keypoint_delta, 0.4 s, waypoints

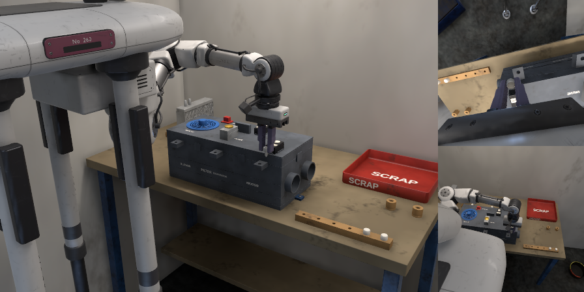R 122 481 1211, -1 100 0, -81 -1 59, 16. Base. Camera 670, -1 37 93, 100 2 0

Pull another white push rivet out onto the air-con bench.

R573519450487499511513500492 B500500500
